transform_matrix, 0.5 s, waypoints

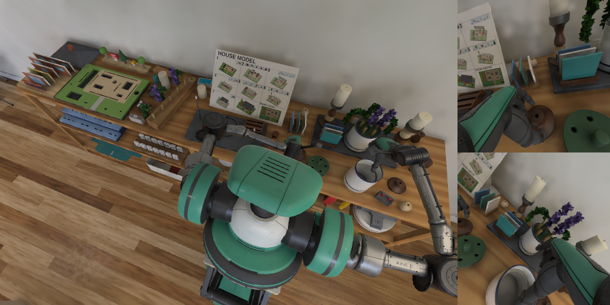R 488 -348 973, 1 0 -100, 98 17 1, 72, tips 15 -12 123, 15 106 124, 6 43 75, -10 40 66, -21 39 60. L 508 -81 828, 13 -33 -93, -94 -35 0, 36, tips 15 -12 124, 15 -82 126, 6 -43 74, -10 -40 66, -21 -39 59. Base. Camera -134 7 1815, 45 20 -87, 37 -93 -2
right matrix: -0.173 0.985 0.006 0.488 0.985 0.173 -0.002 -0.348 -0.003 0.005 -1.000 0.973; gripper: 0.072; thumb: 0.015 -0.012 0.123; index: 0.015 0.106 0.124; middle: 0.006 0.043 0.075; ring: -0.010 0.040 0.066; little: -0.021 0.039 0.060
left matrix: 0.327 -0.936 0.128 0.508 -0.875 -0.351 -0.333 -0.081 0.357 -0.003 -0.934 0.828; gripper: 0.036; thumb: 0.015 -0.012 0.124; index: 0.015 -0.082 0.126; middle: 0.006 -0.043 0.074; ring: -0.010 -0.040 0.066; little: -0.021 -0.039 0.059
base: 0.000 0.000 0.000

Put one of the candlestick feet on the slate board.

right matrix: -0.173 0.985 0.006 0.488 0.985 0.173 -0.002 -0.348 -0.002 0.005 -1.000 0.974; gripper: 0.071; index: 0.016 0.106 0.124
left matrix: 0.327 -0.936 0.130 0.509 -0.874 -0.352 -0.335 -0.082 0.359 -0.004 -0.933 0.824; gripper: 0.029; thumb: 0.015 -0.018 0.124; index: 0.015 -0.078 0.126; middle: 0.006 -0.043 0.075; little: -0.021 -0.039 0.060
